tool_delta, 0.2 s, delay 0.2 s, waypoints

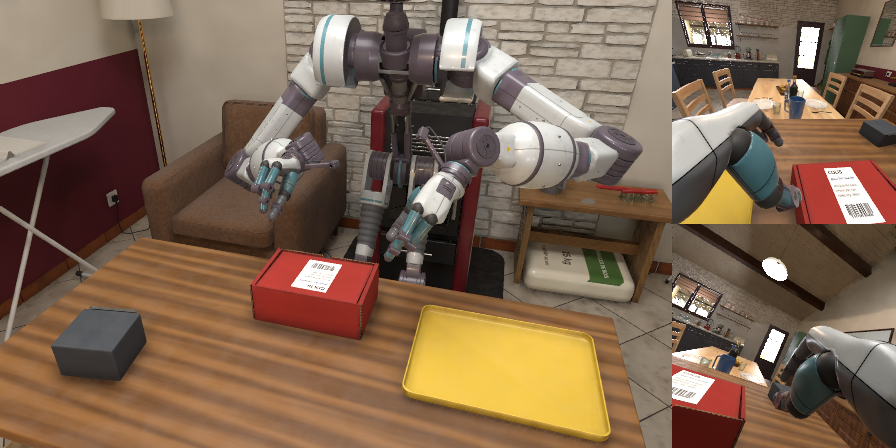R -160 526 1042, -22 64 -73, -37 -75 -54, 8, tips 22 38 153, 23 78 155, 9 55 93. L 108 503 848, -60 80 -3, 13 14 98, 50, tips 21 -10 153, 21 -106 155, 9 -55 93. Base. Camera 699, 0 48 88, 100 1 0

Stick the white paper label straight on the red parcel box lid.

R457536500500499500499t500500500i500500500m500500500 L489496487500499499499t500500500i500500500m500500500 B500500500
